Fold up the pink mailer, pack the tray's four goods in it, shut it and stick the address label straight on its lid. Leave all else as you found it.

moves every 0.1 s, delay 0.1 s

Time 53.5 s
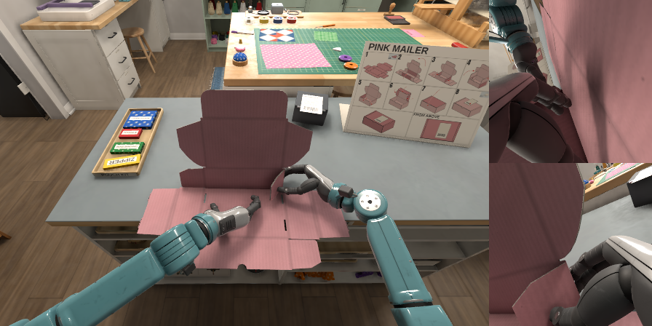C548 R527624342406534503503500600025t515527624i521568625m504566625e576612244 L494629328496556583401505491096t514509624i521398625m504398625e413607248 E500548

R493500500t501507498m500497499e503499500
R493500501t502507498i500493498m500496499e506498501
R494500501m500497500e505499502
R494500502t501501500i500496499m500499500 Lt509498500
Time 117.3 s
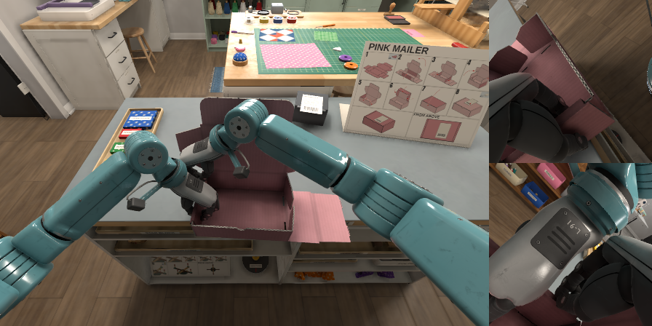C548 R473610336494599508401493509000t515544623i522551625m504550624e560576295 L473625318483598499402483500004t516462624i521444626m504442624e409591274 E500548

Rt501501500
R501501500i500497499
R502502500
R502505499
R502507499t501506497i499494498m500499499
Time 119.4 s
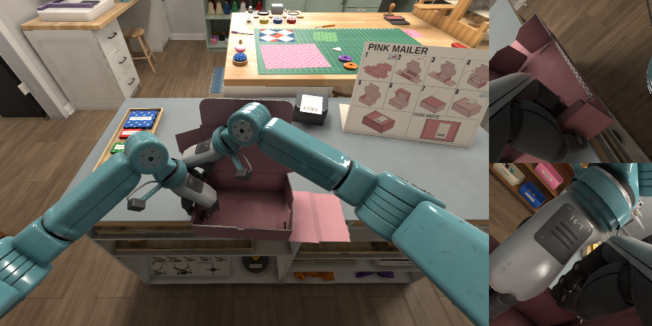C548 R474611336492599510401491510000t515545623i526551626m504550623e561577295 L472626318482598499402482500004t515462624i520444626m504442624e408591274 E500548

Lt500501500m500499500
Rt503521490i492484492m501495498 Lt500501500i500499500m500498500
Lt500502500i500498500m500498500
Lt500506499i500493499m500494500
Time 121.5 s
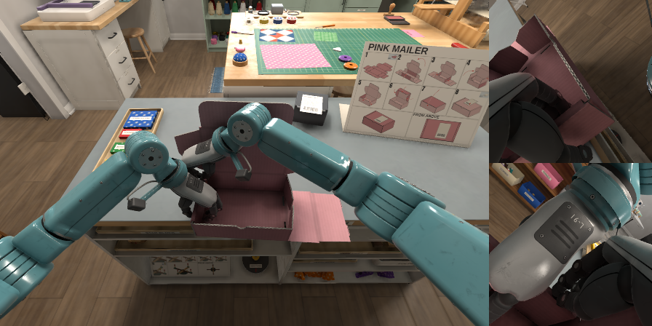C548 R474611336492599509401492510000t515545623i526551626m505549623e561577294 L473625318482598499402482500029t515475624i521431626m504432625e409591274 E500548

R516474493499499504500t500467503i499529502m499532503 L500500501
R531469486497499510500t501459503i501537500m499535502 L500496500500500499500
R542474481496500513500t500463500i499528499m500524500 L500481500500502495500
R546480479497501514500i498518498m500516499 L499464501500503491500
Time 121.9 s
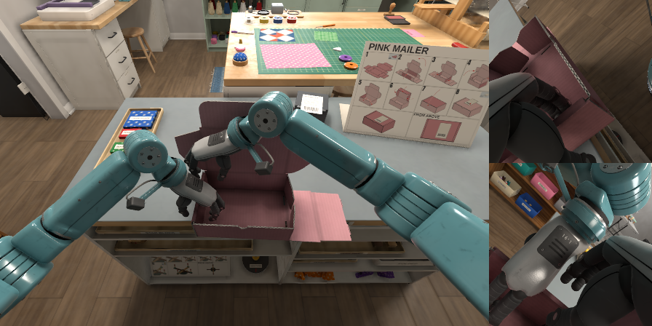C548 R483601331484599506402483509052t515515626i523581627m504582626e570577294 L473624318484599499401484501050t515486624i522421626m504421625e408591274 E500548

R548488475499502513500 L499456502500504490500
R550494472500503512500i500505499 L502458503499503490500
R550498471501504512500 L514472508498501493500
R549500470501505512500 L527487513498498496500
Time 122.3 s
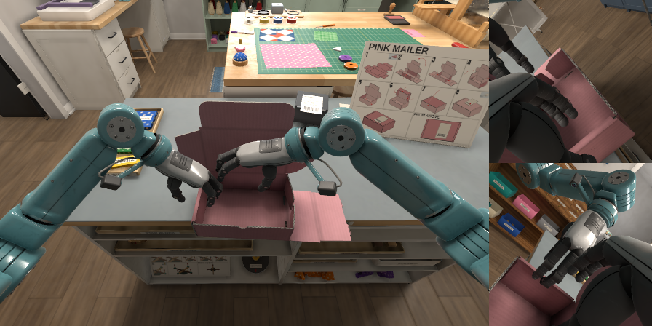C548 R503596320466594507407465513078t515501624i521593626m504593626e593583281 L474607320498600500400498505050t515486624i522421626m504421625e406587277 E500548

R549500470501506511500 L534498515497496499500
R549501470502505511500e552487439 L534502515497495499500
R548504471502506512500 L531510513498496499500
R547508473502507513500e541471434 L525519511499497500500
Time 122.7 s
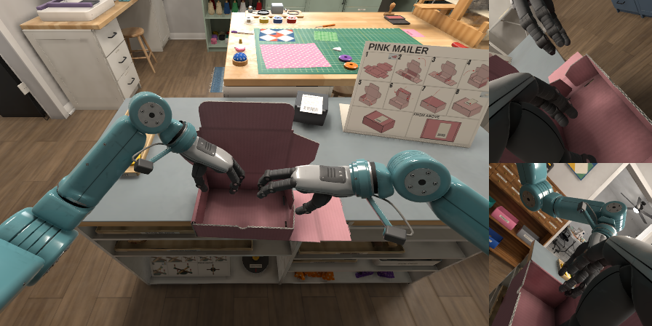C548 R523595308451586514416449519078t515500624i521593625m504593626e616583256 L488606325501600495400501500050t515486624i522421626m504421625e417586284 E500548

R540515477503507512500e527476440 L515527507
R533520483504507510500e510492447 L505531502500499500500
R530524486504508510500 L500533500
R533529485505510511500 L499536500
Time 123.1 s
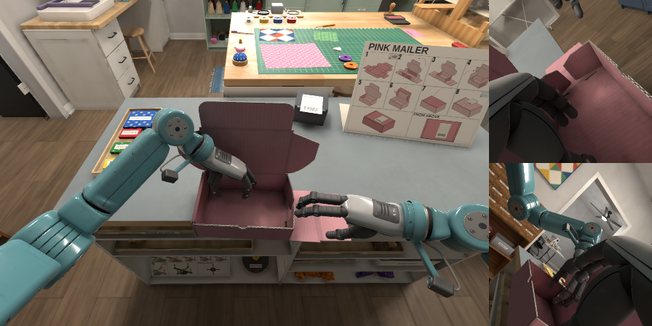C548 R539601299439576523428435525078t515500624i521593625m504593626e628574230 L493617328501600494400501498050t515486624i521421626m504421625e423589284 E500548

R537535483506512513500 L499536499
R537540483506512514500 L498528499
R534544485506512514500 L498518499
R528550491507512513500e454532479 Lt500499500
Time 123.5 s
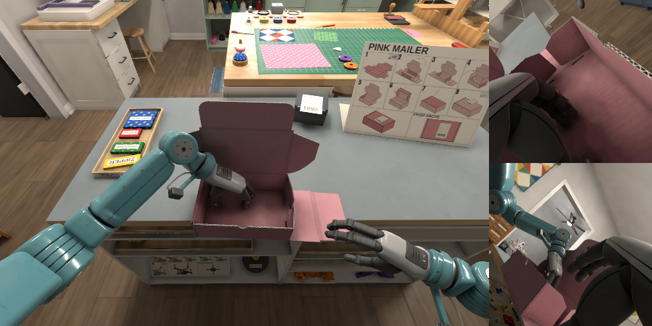C548 R553615293431561540447420529078t515500624i521593625m504593626e614587204 L493629328501600495400501498050t515486624i521421626m504421625e423593280 E500548

R522555496508511513500e455534498 L498511499
R517557500509510512500e456536513 Lm500499501
R513555503508510511500e457535527
R510548512507508510500e465530540
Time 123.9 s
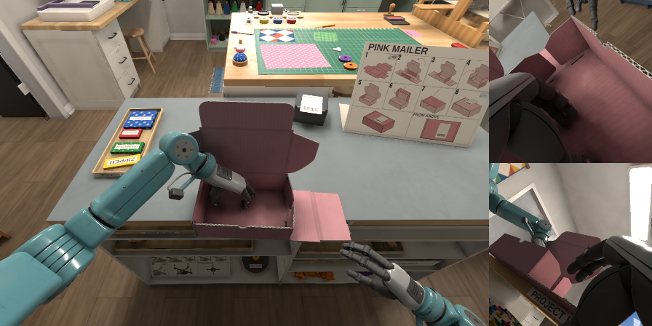C548 R563637291430541558467409525078t515500624i521593625m504593626e595601201 L493629328501600495400501498051t515487624i522421626m504421624e423593280 E500548

R506536521505506508500 Li499500500
R503520531502503505500 Lm500499502
R501507533 Lt500498501
R499501521 Lm500498502
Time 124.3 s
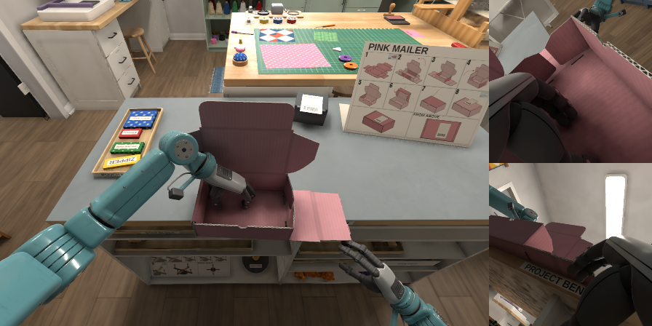C548 R567648301431530566478405520078t515500624i521593625m504593626e586610219 L493629328501600495400501498051t515487624i521421626m504421625e423593280 E500548

R499500508
L497511499
Lt500498500
hold
Lt499498500
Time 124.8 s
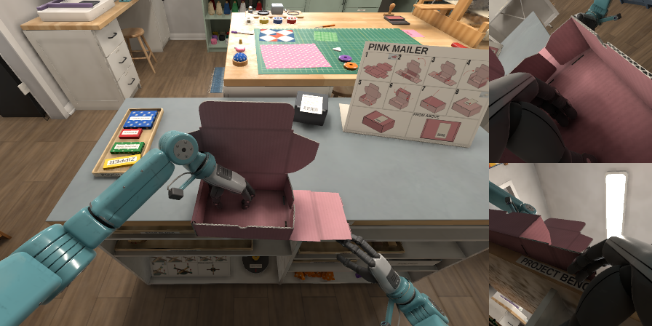C548 R567648304431531566477405521078t515500624i521593625m504593626e586611224 L493629328501600496400501498050t515486625i521421626m504421625e423593280 E500548

Lm500497502
R500501501
hold
L498511499t499498500
Lm499497501
hold
R501491503500498500500
R503477505500496500500 Lt499498499
R502467505500493500500
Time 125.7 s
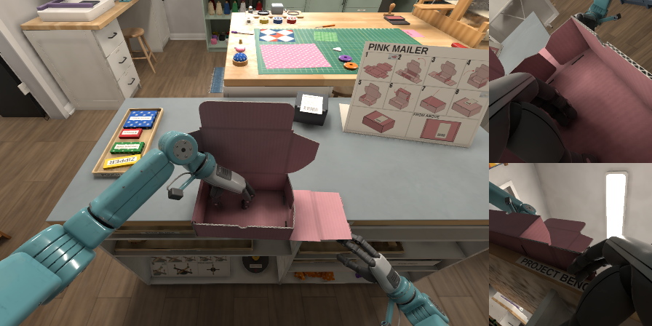C548 R567647305431531565477405521078t515500624i521593625m504593626e586610224 L493629328501600496400501498050t515486625i521421626m504421625e423593280 E500548

R498464504500491500500e516492491
R493465504500490500500 Lt499497500
R489466503500489500500m500501499 Lm500497502
R484468504500488500500
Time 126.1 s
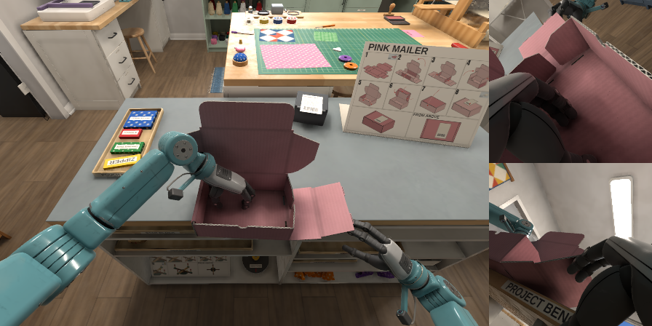C548 R566633306423531556474405518078t515500624i521593625m504592626e592608220 L493629328501600496400501498050t515486624i521421626m504421625e423593280 E500548

R479471505500487500500
R475474506500488501500
R472477506500489500500e505499512 Lt499497501
R469480506500490499500e505499511
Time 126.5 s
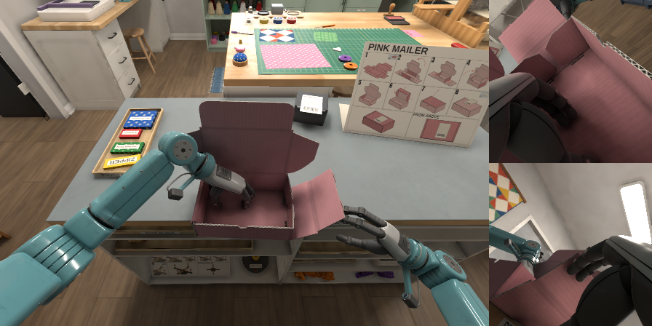C548 R557620307415531542472405513078t515500624i521592625m504594625e595606222 L493629328501600496400501498050t515486624i521421626m504421625e423593280 E500548

R468483506499491496500e503499511
R466485506497492492500i500502500e505498511
R465487506496493489500e508495513
R470492506498494494500e502499514
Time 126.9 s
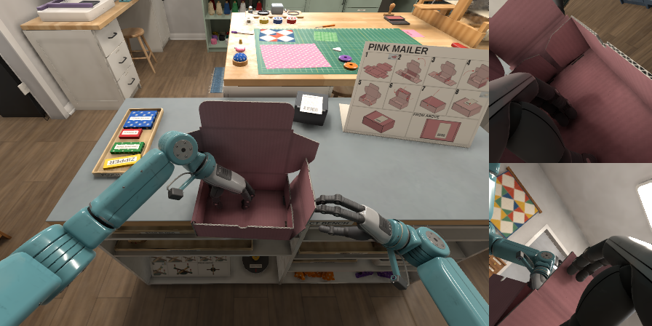C548 R543612309412538529464407511078t515500624i521593625m504594625e597606227 L493629328501600496400501498050t515486625i521421626m504421625e423593280 E500548

R480499505501496503500 Lm499497502
R486503504503497510500
R488504504503498513500
R491504504502498509500 Lm500496502
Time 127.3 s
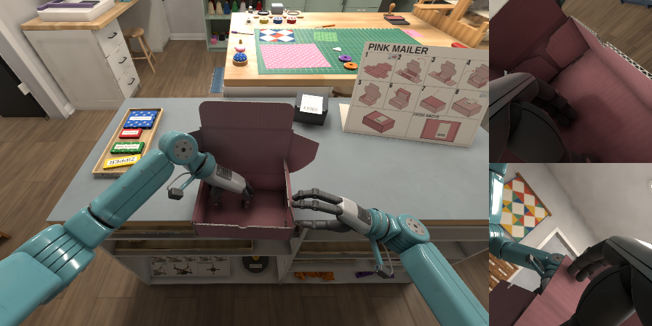C548 R533610310410536523464407508079t515500624i521594625m504594625e594607232 L493629328501600496400501498050t515486625i521421626m504421625e423593280 E500548

R495502503501499504500
Ri501500500
Lt499497500
Rt501502500m500499500 Lt499497499
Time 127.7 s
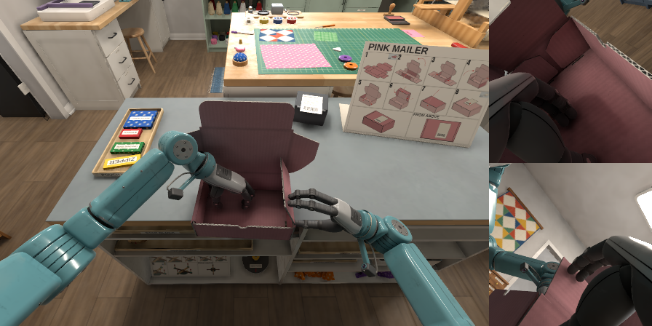C548 R531610311406528522473404505079t515500624i521594625m504594625e589609235 L493629328501600496400501498050t515486625i521421626m504421625e423593280 E500548

R500500501t501506500i500495500m500494500
R499499501
R497499501498500495500t500506500i500495500m500495500
R494500501497500487500t500506500i500494500m500495500
R492501502496498479500t500505500m500495500
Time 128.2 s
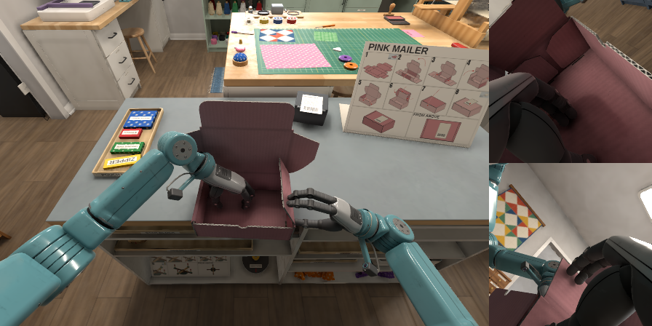C548 R530610311408533521468406507068t515507624i521591625m504587625e590609234 L493629328502600496400502498050t515486624i521421626m504421625e423593280 E500548

R491503504495496474500t500505500i500494500m500495500
R491504506495495472500t500505500i500494500m500495500 Lm499496501
R491505506495495474500t500499500i500494500e527477528 Lt498497500
R492505506496495474500i500494500m500495500
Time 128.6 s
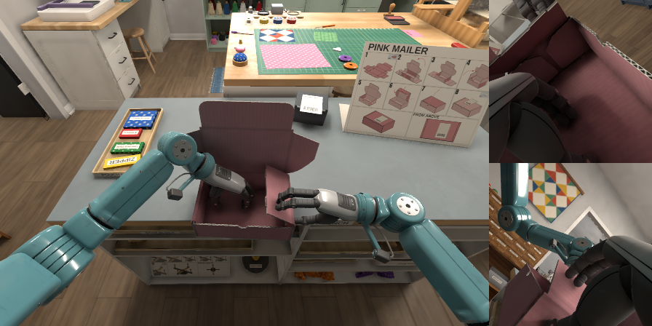C548 R527612312426566513435425510057t516512624i521584625m504583625e601602239 L493629328502600496400502498050t515486624i521421626m504420625e423593280 E500548

R492506506496495472500i500495500m500495500 Lm500496502
R492508506496495469500i500495500
R492509506497495465500i500495500m500496500
R493510506497496463500i500495500m500501500
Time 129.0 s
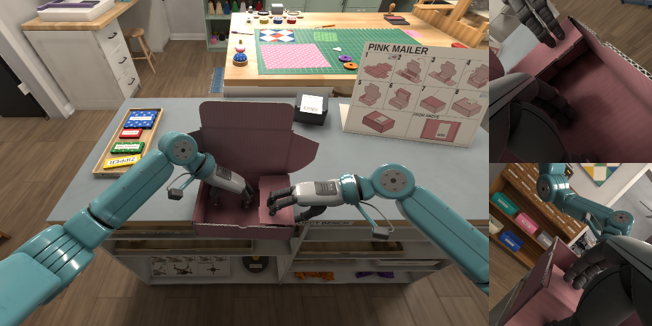C548 R525616313459591504409459507054t515509624i521578625m504578625e608592255 L493629328501600496400501498050t515486624i521421626m504420625e423593280 E500548

R494510505498499463500i500495500
R497511504499500471500t500508500i500497500m500499500 Lt499497501
R500511504499501484500
R502511503499501494500t500508500i500498500m500496500
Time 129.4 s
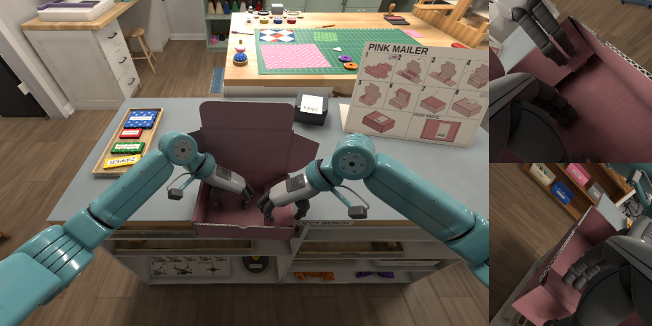C548 R525620315504600501400504505048t515513624i521573625m504578625e602586273 L493629328501600496400501498050t515485624i521421626m504420625e423593280 E500548

R503511501500500498500t500506499i500496499m500496500 Lt499498500
R503510501t500505499m500496500
R503508501t500504500i500496500m500496500 Lt499498500m500497502
R503506501t500503500
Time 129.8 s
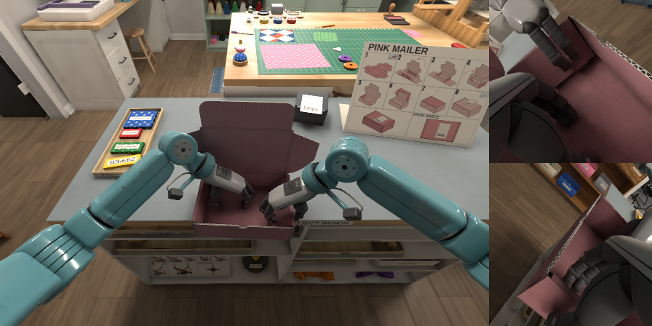C548 R526623315508600501400508505036t516521623i521570624m504573625e601586273 L493629328501600496400501498050t515485625i521421626m504420625e423593280 E500548

R503505501t500503500i500497500m500497500 Lt499499500
R503504501t500503500i500496500m500497500
R503502501500500499500t500503500
R503501501t500503500i500496500m500498500
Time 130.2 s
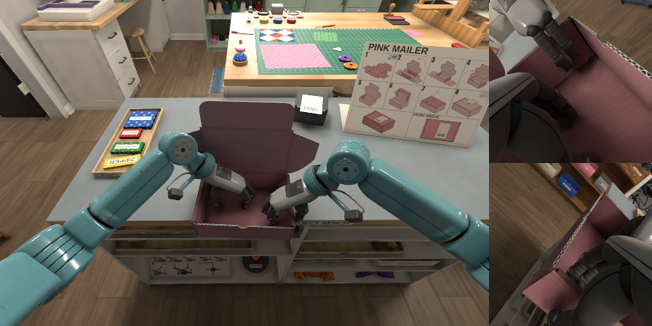C548 R527625315508600501400508505029t516524624i521567625m504569625e601586272 L493629328501600496400501498050t515486625i521421626m504421626e423593280 E500548

R503501501t500503500i500496500m500497500 Lm500496501
R503501501499500499500i500495499
R503501501t500502500m500497500 Lt498499499
R504502501500500499500 Lm499497501
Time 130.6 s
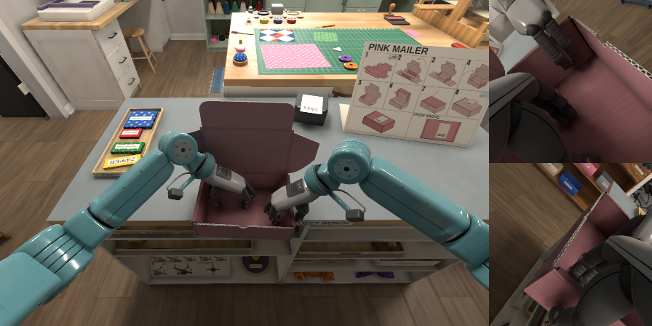C548 R527624315509600500401509505026t516527624i522567625m504568625e602586273 L493629328501600496400501498050t515485625i521421626m504420625e423593280 E500548

R505501501500500499500i499495499
R504501501500500498500
hold
R503501501500500500500 Lt499499501
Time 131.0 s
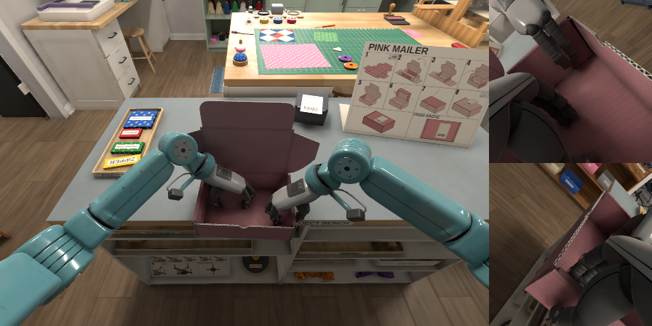C548 R528624315511599501401511505025t516528624i521567625m504568625e602586273 L493629328502600496400502498050t515485624i521421626m504420625e423593280 E500548

R504501501500500503500 Lt499500501m500498502
R504500501500500504500
R504500501500500504500 Lm500499502
R504500501500500505500
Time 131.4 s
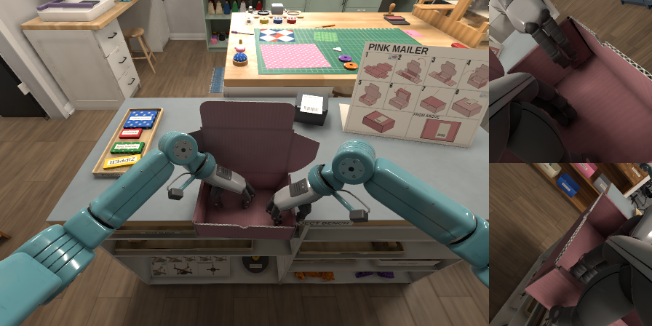C548 R528624315506600501400506505025t516528624i521568626m504568626e603586271 L493629328501600496400501498050t515485624i521421626m504420625e423593280 E500548

R504499502500500505500
R503499502500500503500t500502499i500493498 Lt499501501
Rt500503499i500492498
Rt500505499i500490498m500494498 Lm501499501
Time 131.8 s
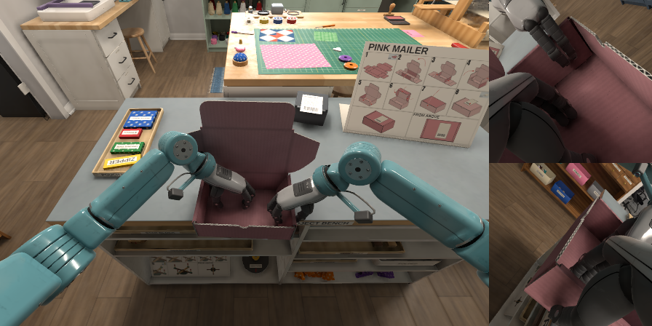C548 R529624315501600501400501505024t516529623i521567626m504568626e604586269 L493629328502600496400502498050t515485625i521421626m504420626e423593280 E500548

Rt500505499i500489498m500493498
Rt500505499 Lt498502500
Rt500506499i499488497
Rt500507498m500494498
Rt500508498i499487496m500493498 Lt498502499
R503501502500500500500
